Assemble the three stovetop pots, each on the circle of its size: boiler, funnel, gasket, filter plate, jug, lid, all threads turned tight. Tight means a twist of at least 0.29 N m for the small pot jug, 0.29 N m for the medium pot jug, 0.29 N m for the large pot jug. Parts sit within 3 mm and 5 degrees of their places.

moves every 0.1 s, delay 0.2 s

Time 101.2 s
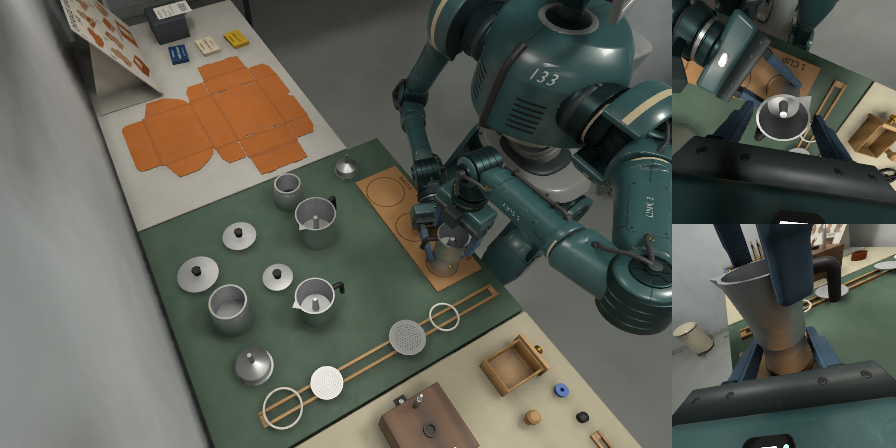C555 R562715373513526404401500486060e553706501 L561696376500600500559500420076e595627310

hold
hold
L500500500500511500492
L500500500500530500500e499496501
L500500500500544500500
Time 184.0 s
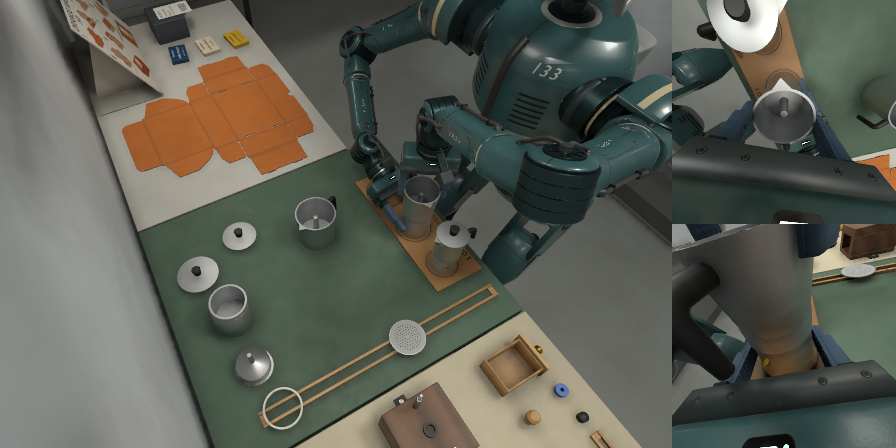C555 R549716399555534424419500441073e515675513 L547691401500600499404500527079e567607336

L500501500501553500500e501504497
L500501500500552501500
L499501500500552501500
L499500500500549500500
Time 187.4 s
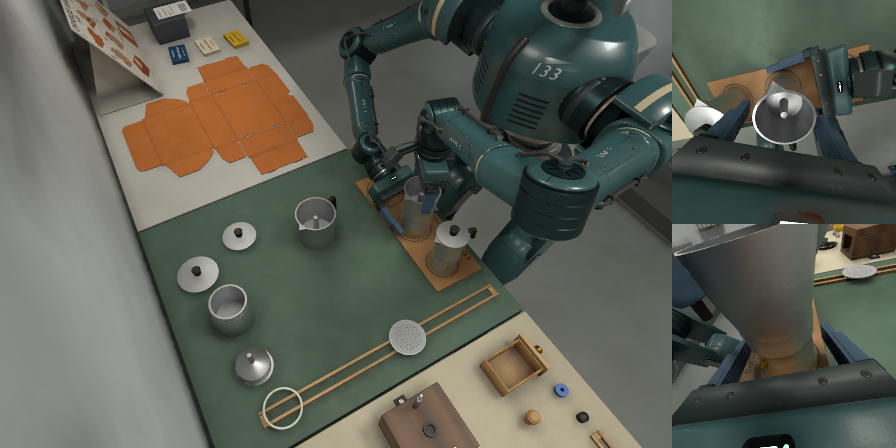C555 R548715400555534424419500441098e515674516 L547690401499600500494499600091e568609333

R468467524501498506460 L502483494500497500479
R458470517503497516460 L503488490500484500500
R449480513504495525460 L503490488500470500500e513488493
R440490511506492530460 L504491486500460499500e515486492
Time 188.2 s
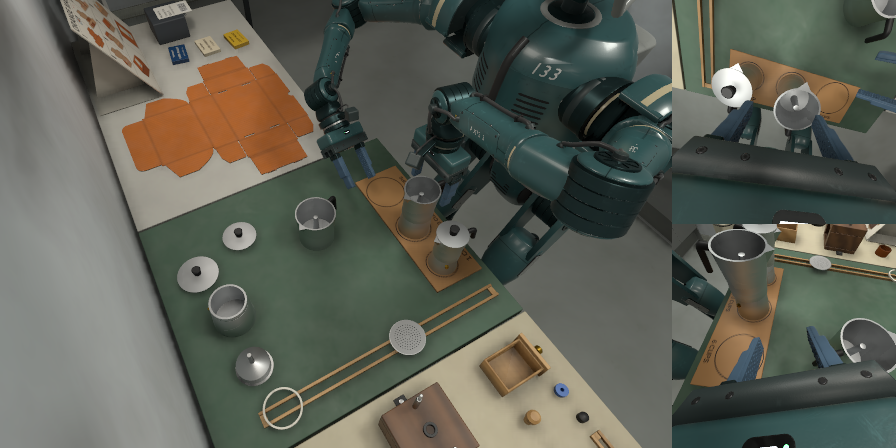C555 R512699416541564434434471431057e509654524 L549678394499600500441499580078e577601328

R433502491512484528500 L505494482500452499500e519490492
R435501483514483527500 L506495482500452499500e519491493
R437501476516482526500e477487441 L506495481500452499500e520491493
R442501470517482524500 L506495481500452500500e521491493
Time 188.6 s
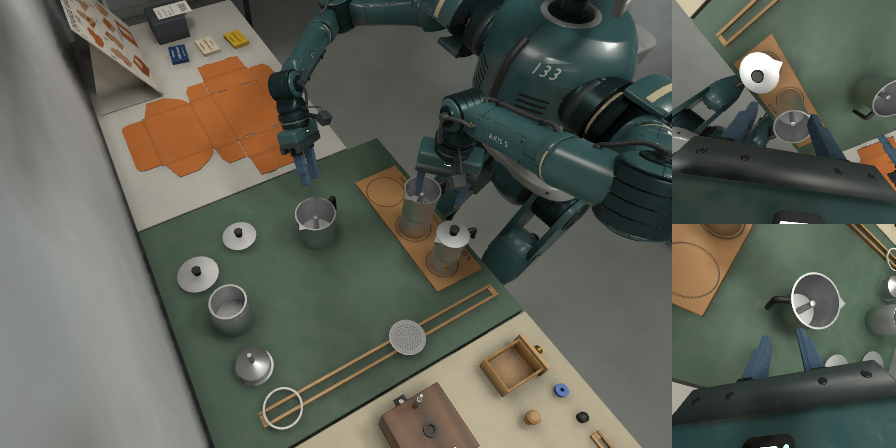C555 R478700415517588456472461412035e498650505 L551675385500600500401500511070e588595323

R445503465518481522500 L506495481500452500500e520492494
R451511465518481520500 L506496482500453499500e520493494
R457519469518483518500 L505496482500454500500e520493495
R471525479513488512500 L505495481500453500500e521494496
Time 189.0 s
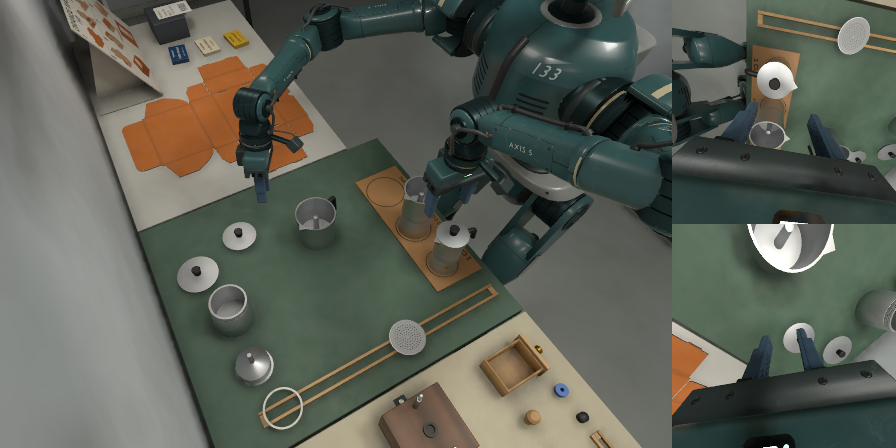C555 R453700402494598481508482402035e493644475 L554673377500600500418500443070e597591320

R485526488506494506500 L505495481500452500500e521494496
R495519496502498503500 L506496482500452499500e520494497
R499508498 L506496482500452499500e520494498
L506495481500452500500e520504493
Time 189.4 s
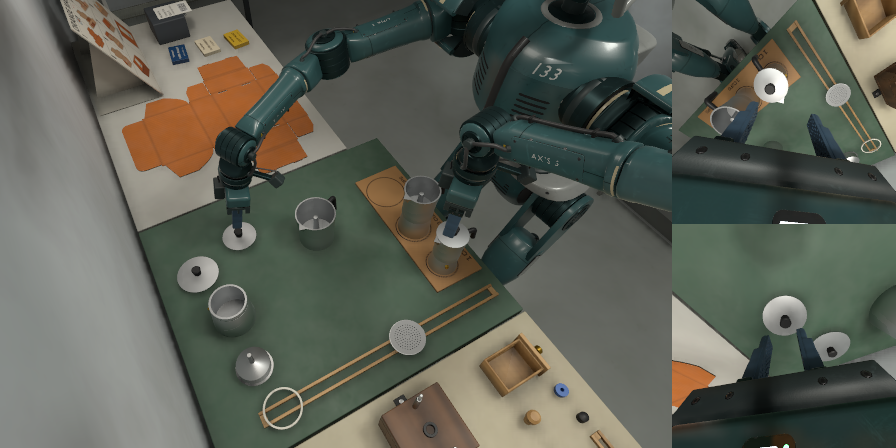C555 R443710395482598495523500403035e497645458 L556671368500600500476500403070e607589318

L505495481499452500500e520509490
L505496481499452500500e519513489
R500501500 L505496481500452500500e519514489
L506496483500456500500e517514490
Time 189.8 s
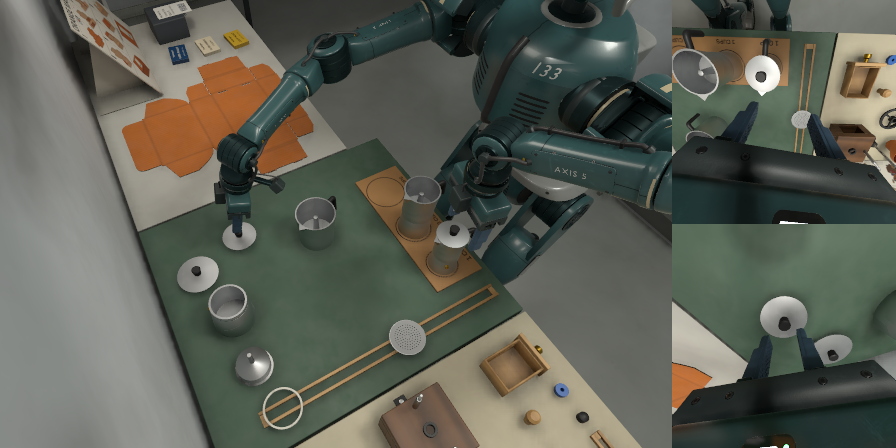C555 R443710395481598495524500403035e497646458 L559669361500600500538500408070e613590315

L505497485500463500500
L502498491500477500500
hold
hold
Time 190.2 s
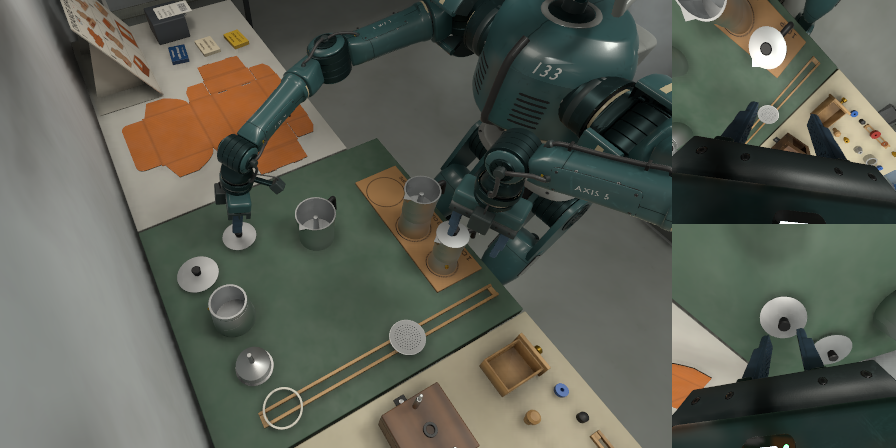C555 R443711395481598495524500403035e497646458 L561667353500600500588501453070e622596311

hold
R500511499
R501522498
R501523499 L500500500
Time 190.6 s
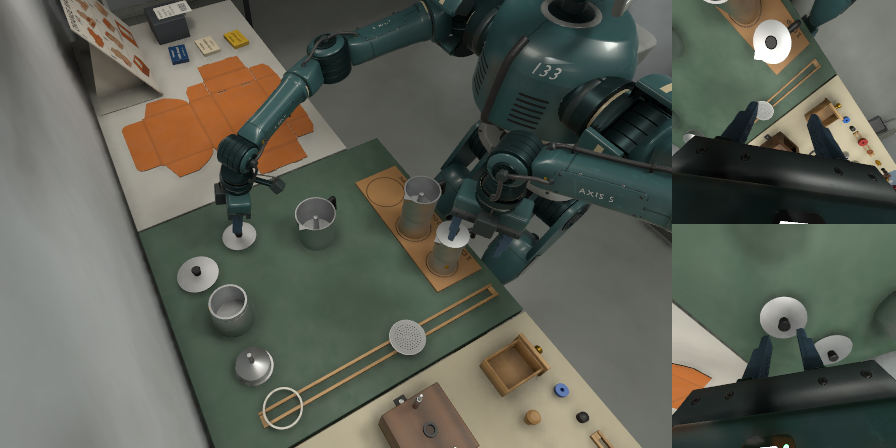C555 R442711395480598495524500403035e497647457 L561667353500600500590500456070e622596311

R500515499
R500508500
R500503500
hold
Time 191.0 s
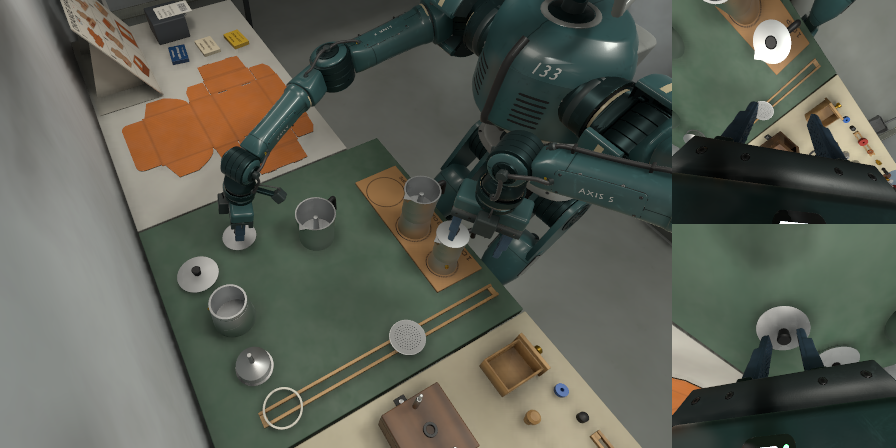C555 R443719394481598495524500403035e499650455 L561667353500600500590500456070e622596311

R500500500500500500474
hold
hold
hold
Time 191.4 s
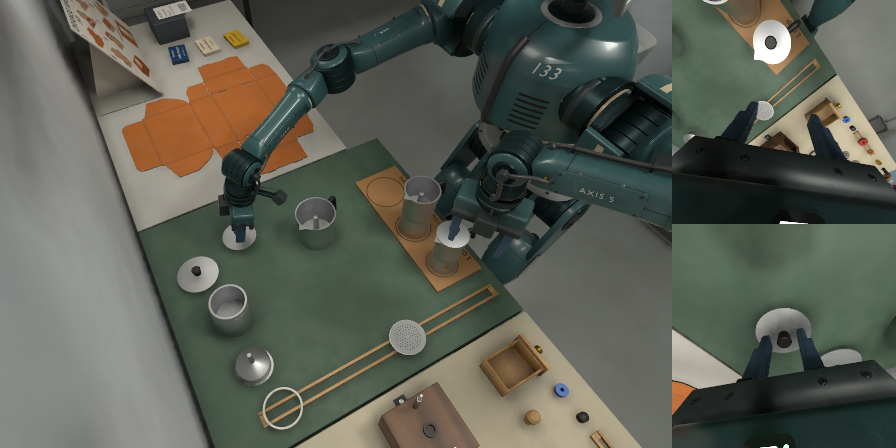C555 R443720394481598495524500403029e499650455 L561667353500600500590500456070e622596311

hold
hold
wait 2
R502480499
R505460499500499500500
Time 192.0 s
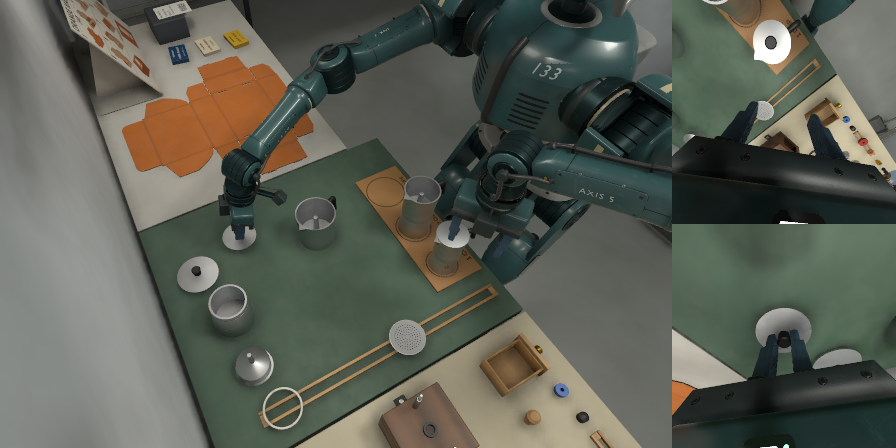C555 R443720394481598495524500403018e499650455 L561667353500600500590500456070e622596311

R515449498500497500500
R528451495500495500500
R539458492500493500500
R548466491501491499500
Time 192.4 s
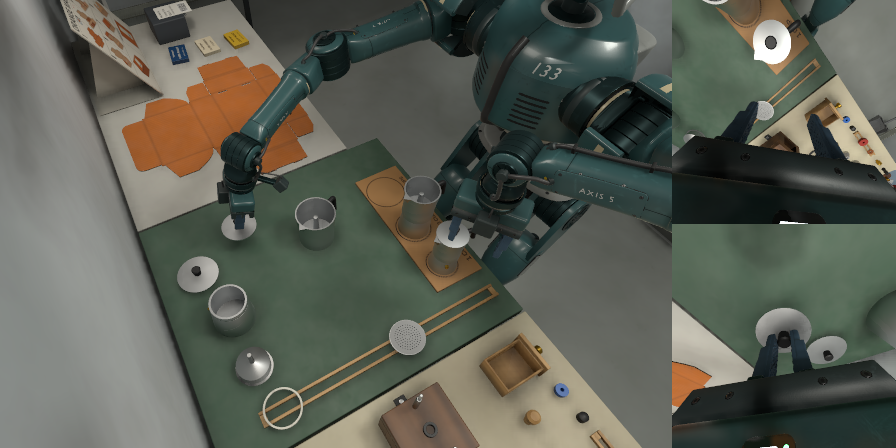C555 R448703393480598494527500404018e494641463 L561667353500600500590500456070e622596311

R554474492501491499500
R558479494500491499500
R560482497500492499500
R559483500501492500500
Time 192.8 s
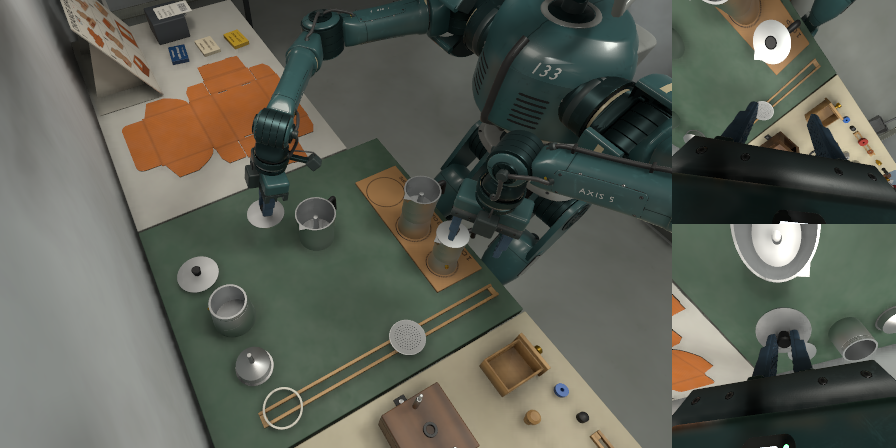C555 R466690390481598493537500407018e493637468 L561667353500600500590500456070e622596311

R559484503501491500500
R560486505500491499500
R560487506500491499500
R560487507500491499500
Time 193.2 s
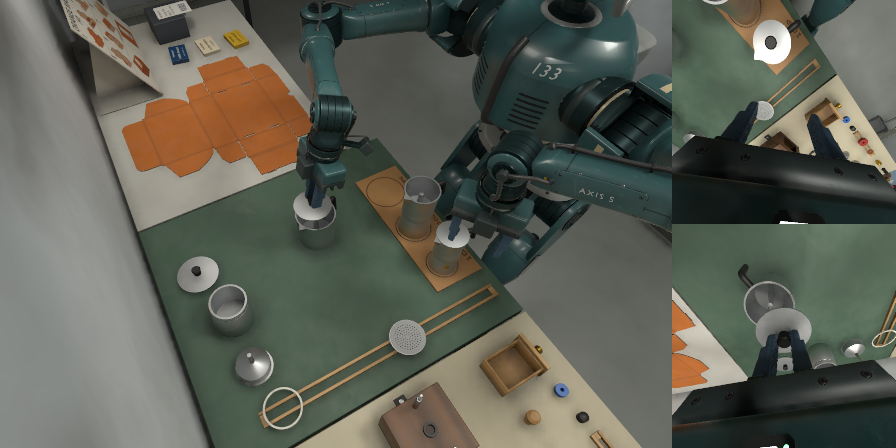C555 R494682390482598490550501414018e492634470 L561667353500600500590500456070e622596311

R561488508501491499500
R561489508500492500500
R560491508500492500500
R557495508501492499500
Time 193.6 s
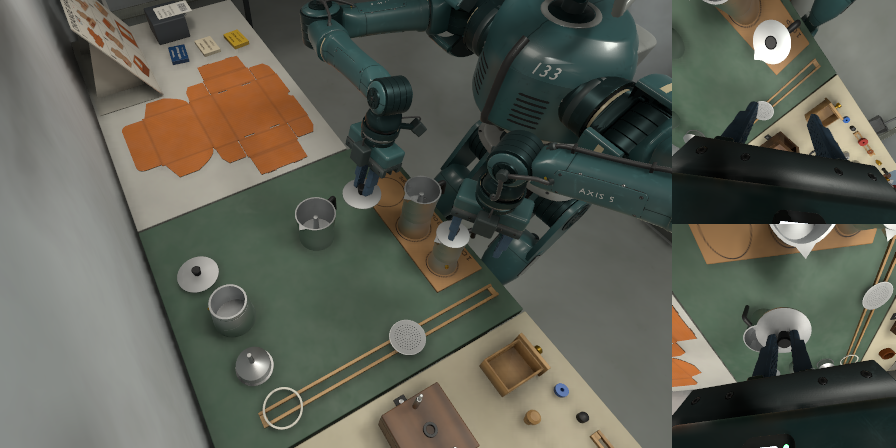C555 R521676393484598488561500421018e493631465 L561667353500600500590500456070e622596311

R543504506501494499500e506505478
R527510504500496499500e505510486
R513508502
hold
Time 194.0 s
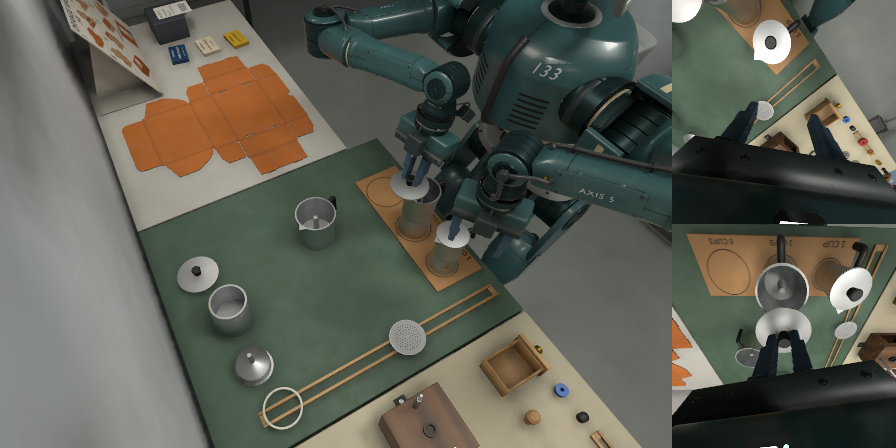C555 R542676396485598486569501427018e496633455 L561667353500600500590500456070e622596311

R501501500
hold
R501501501500500501500
R504506505498500503500
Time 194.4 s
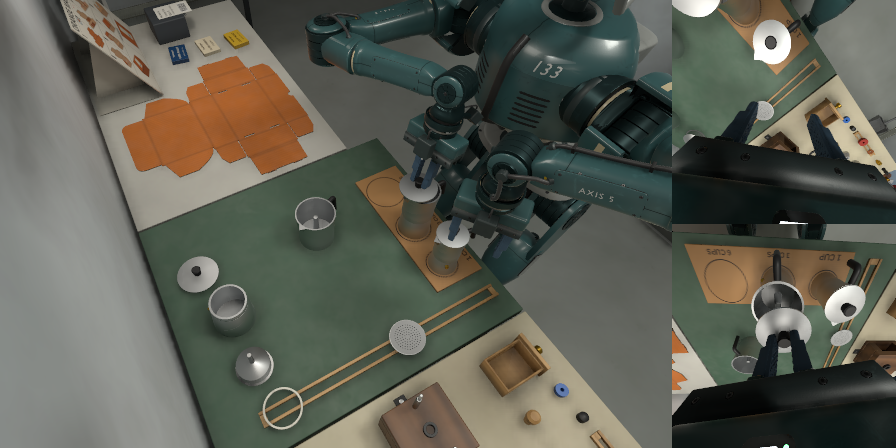C555 R544677397486598486570500428018e496633455 L561667353500600500590500456070e621595311

R508511509495500504500
R510513510495500504500
R508510509497500504500
R505507506499500502500
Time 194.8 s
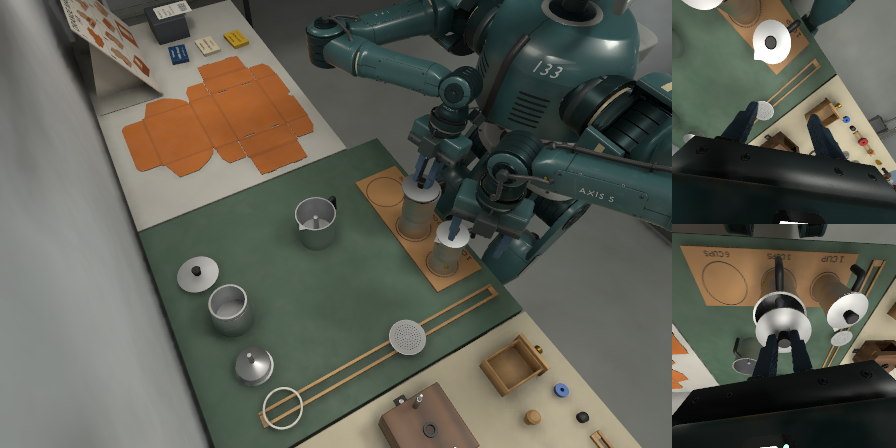C555 R547681400481596481570500428018e496635455 L561667353500600500590500456070e621595311

R502505502501500499500
R501504500503500497500
R500503500504500496500
R500503500504500496500
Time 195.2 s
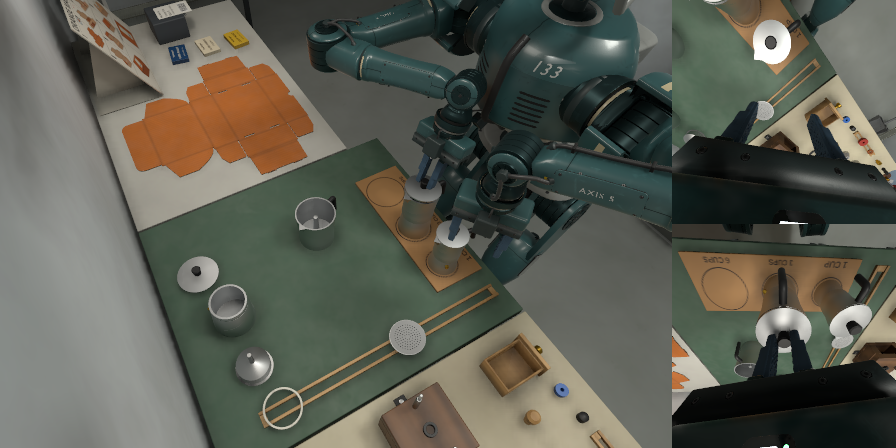C555 R548684401481597482570500428018e497636454 L561667353500600500590500456070e621595311

R499503500503500497500
R499502500
hold
hold
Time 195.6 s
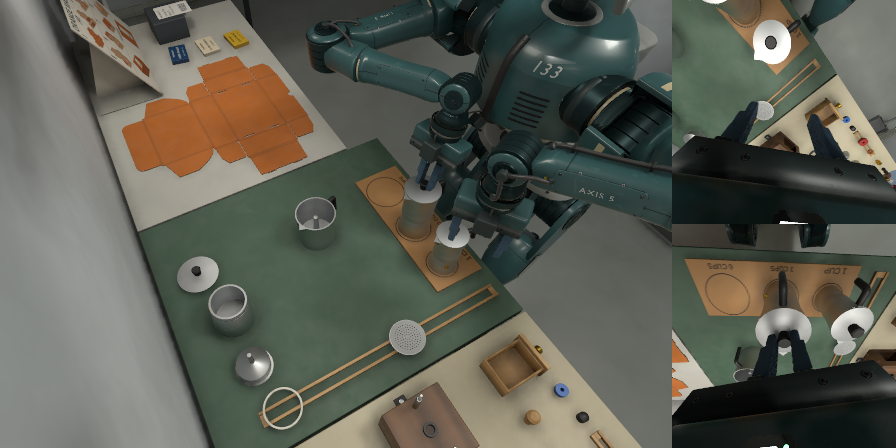C555 R548684401485598486570500428018e496637455 L561667353500600500590500456070e621595311

R500502500500500500511
hold
hold
hold
R500494500
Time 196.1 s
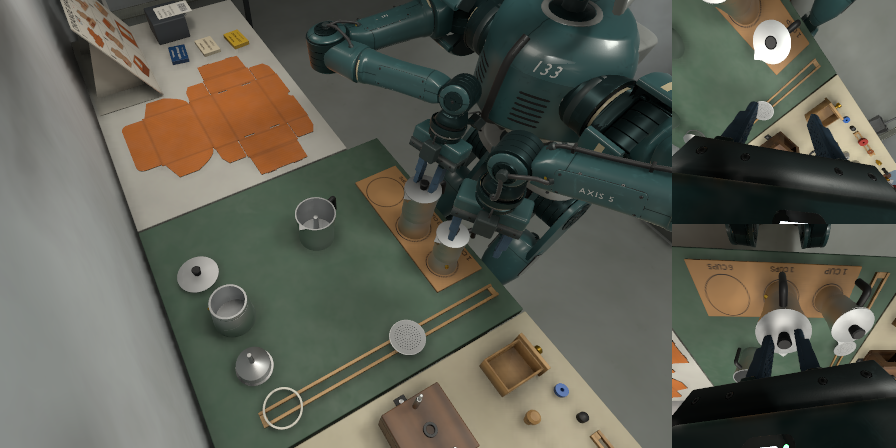C555 R548685401485598486570500428029e496637455 L561667353500600500590500456070e621595311

R499483500e499486499
R497478502e498479502 L500500499497493501522
R494480505501500499500 L500500498492480502500e494494504
R482486516503500497500 L500499497488471503500e487491505
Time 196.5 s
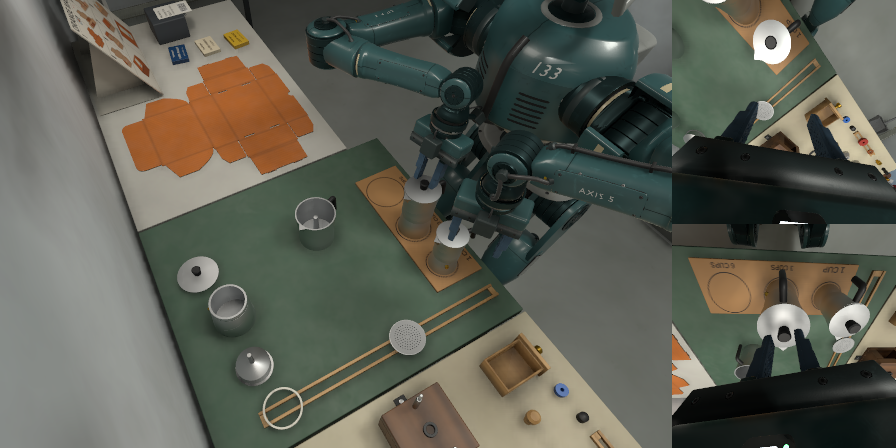C555 R547679402485598486570500428029e496632455 L561667353499600499591500459070e622596312

R465494530505500495500 L500499497487469502500
R455502539507500493500 L500500498490476501500
R453508542508500492500 L500500499495488501500
R460513535507500493500
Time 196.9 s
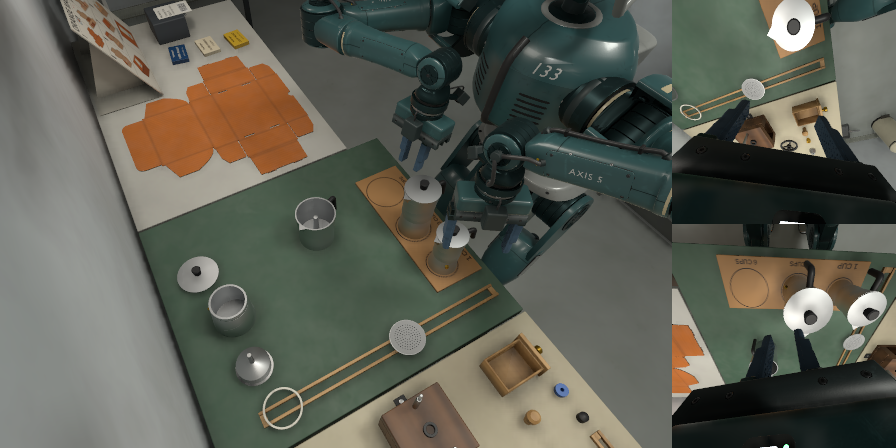C555 R534676413492599493570500428029e492632476 L561667352500598481600500499092e615591315

R472516525505500496500 L501500499500500500500
R484513514503500498500 L500500500
R493506506
hold
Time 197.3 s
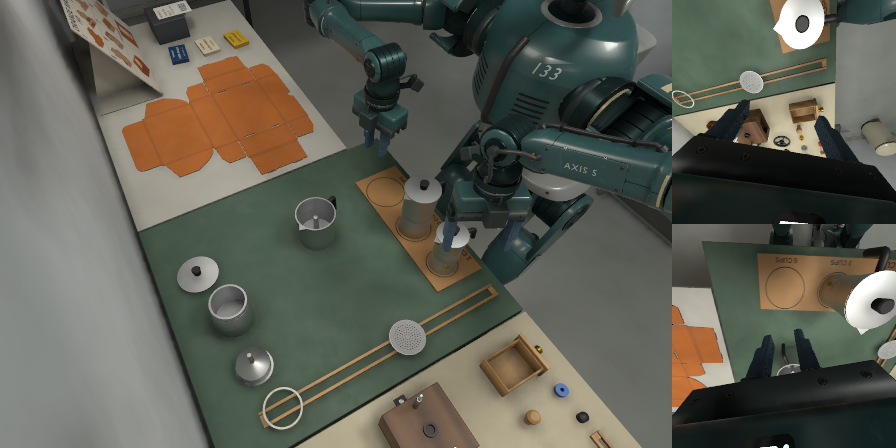C555 R521682424500600500570500428029e493636494 L561667351500598480600500502092e615590315

hold
hold
B500500497
B500500487
B500500473
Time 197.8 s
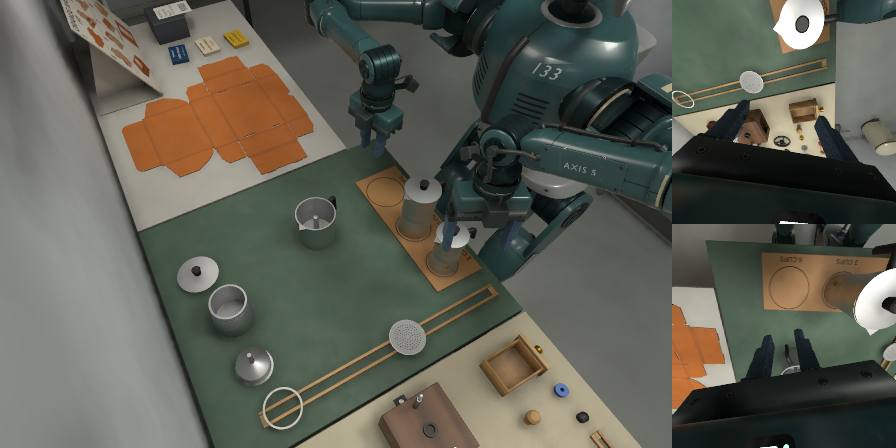C555 R520682425500600500570500428029e493636495 L561667352500598480600500502092e614590315

B500500459
B500500446
B500500437
B500500430
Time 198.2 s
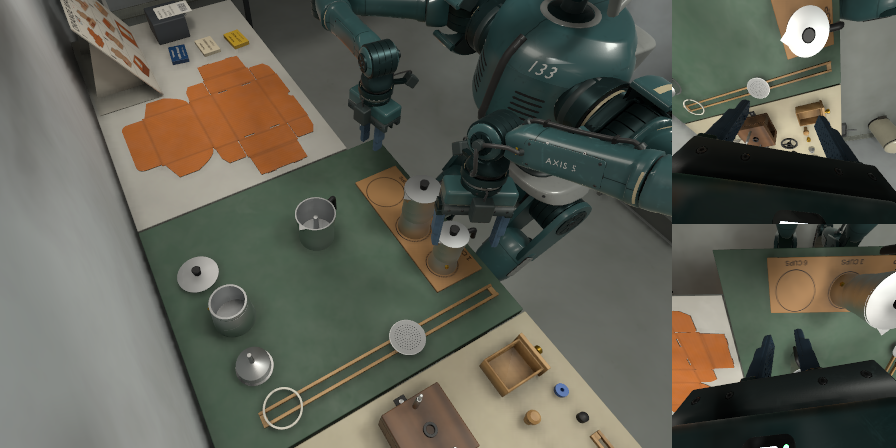C555 R520682433500600500563500422029e501636508 L553667356498598480600500492092e600590315

B500500427
B500500427
B500500429
B500500435
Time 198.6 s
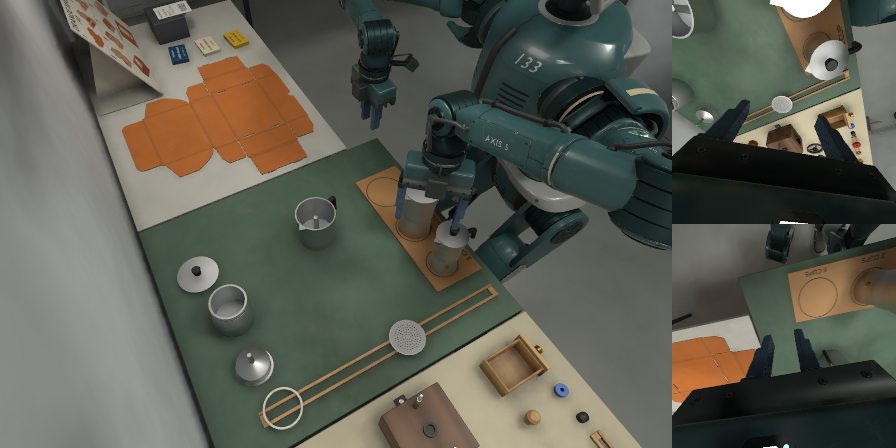C555 R521682452500600500545500411029e518636529 L537667370494598481596500472092e574590320

B500500443
B500500454
B500500467
B500500480
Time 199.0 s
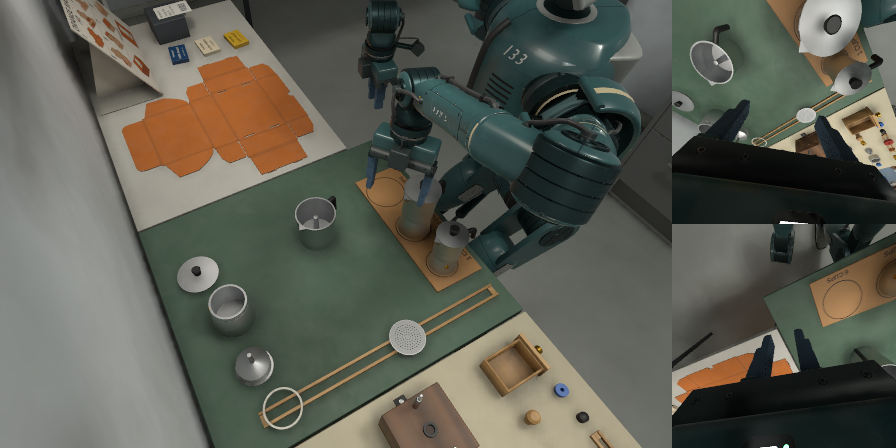C555 R525682468500600500527500404029e536636544 L526667384491598482589500454092e554590328

hold
hold
hold
hold
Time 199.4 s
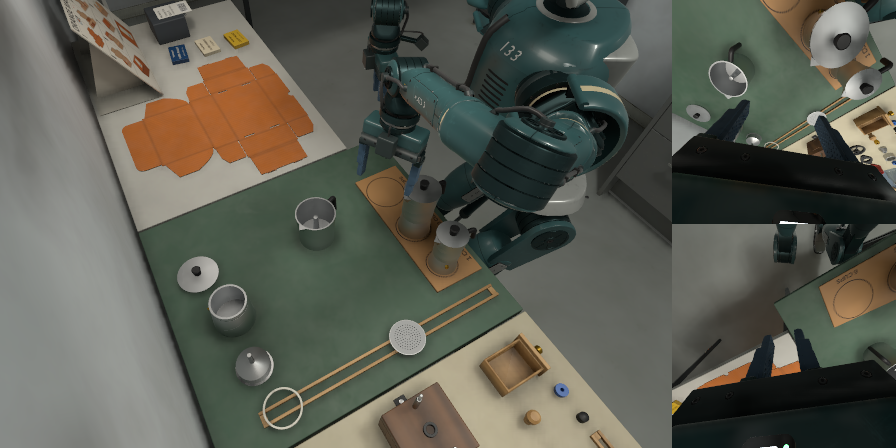C555 R527682472500600500522500402029e540636546 L524667389490598483586500450092e551590330

hold
R501497521 L484505491
R501495540 L466511482e495519490
R501499542 L455514477e493526488
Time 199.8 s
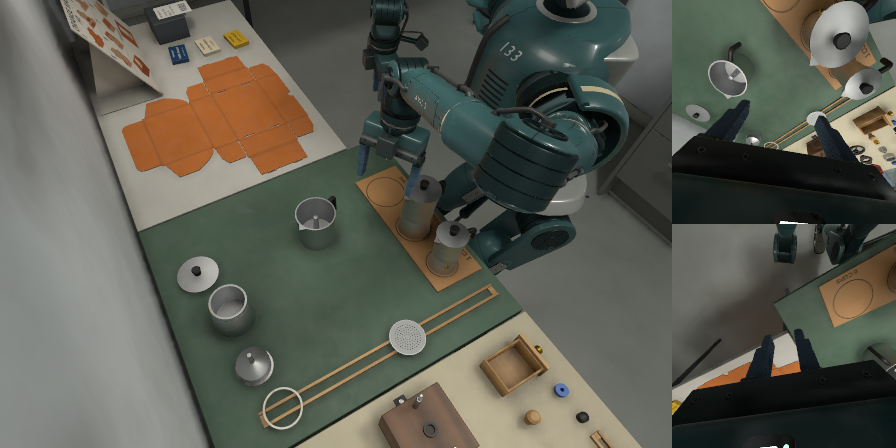C555 R527681475500600500522500403029e542635549 L521668387490598483586500450092e550591329

R501504533 L450516474500501500500e491528491
R501504518 L448517471e490526495
L448517471
L448518471500501501500
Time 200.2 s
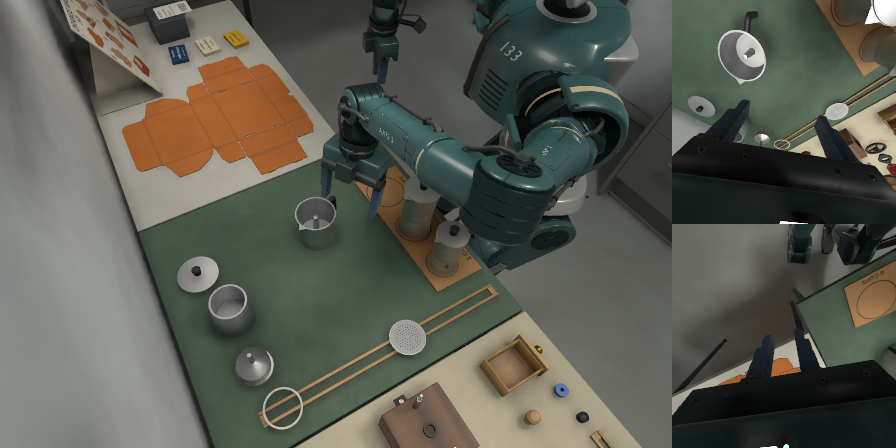C555 R527682489500600500522500402029e555635559 L501674376491598483586500449092e547603325

L448518472
L448518473499501501500
L448518473e480512516
L447519473e478513520
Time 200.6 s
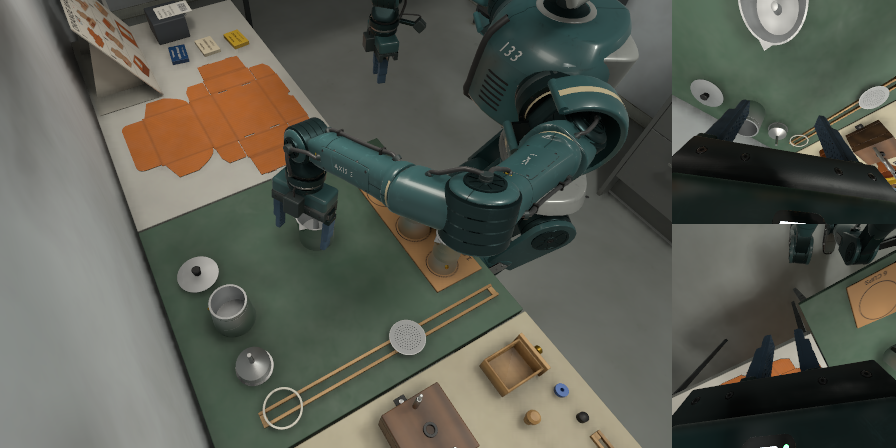C555 R527682489500600500522500403029e555635559 L481681366491598484586499449092e542608326

L448520473
L450521474500501501500
L453522476
L464521481
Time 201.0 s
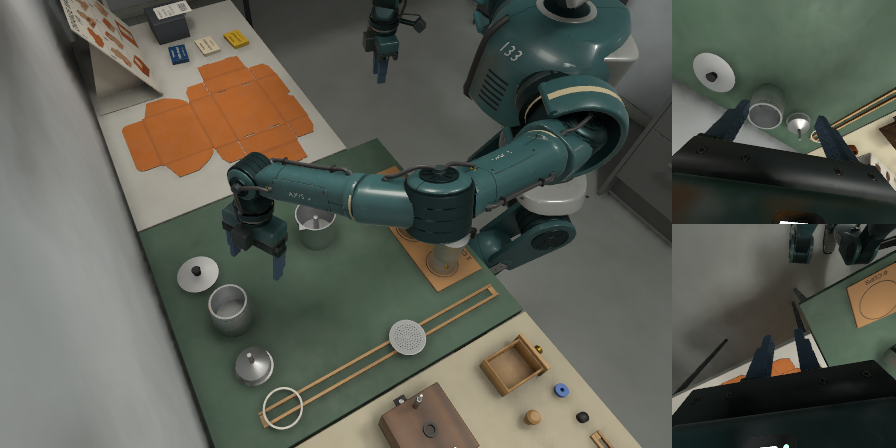C555 R527682489500600500522500402029e555635559 L456691353491598483585499448092e530618338

L476518488
R500500500 L487511494
L495504498499501501500
hold
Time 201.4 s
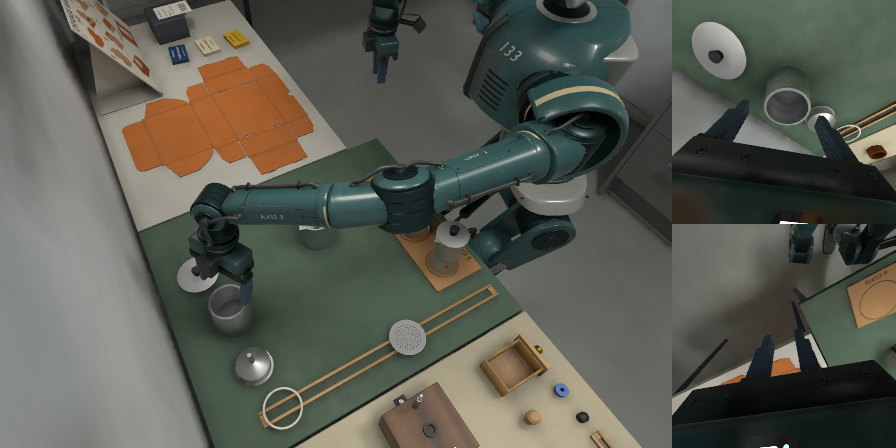C555 R527682489500600500522500402029e555635559 L445698347491598484585499448092e524627348

hold
L502510496
L505519492
L504520493
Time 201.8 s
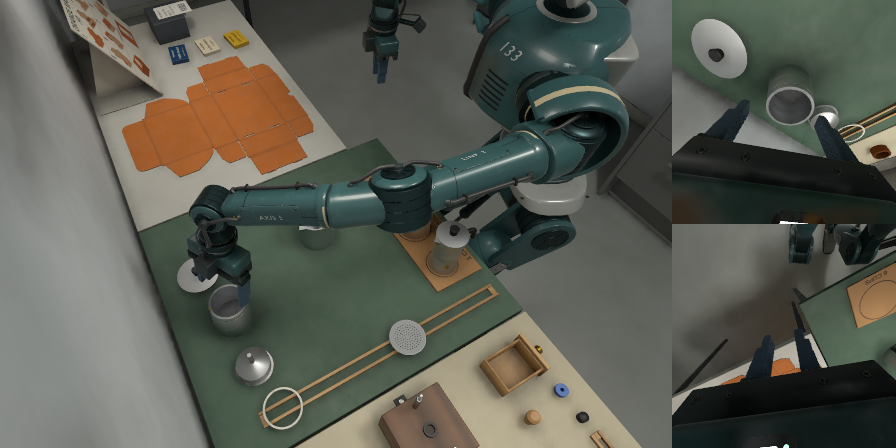C555 R527682489500600500522500402029e555635559 L445698346490598483585500447092e523627348

L501515497
L500508500
hold
hold
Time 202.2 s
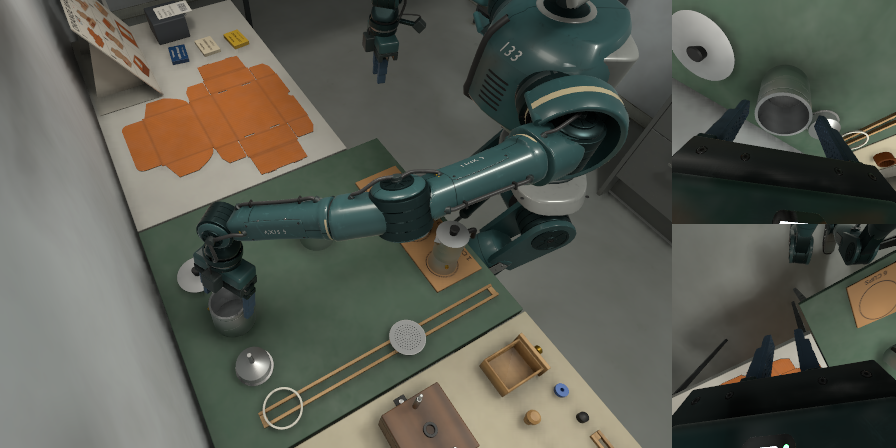C555 R527682489500600500522500402029e555635559 L447706344490598483585499447092e524631346

L500500501500500500475
hold
L500500500
hold
hold
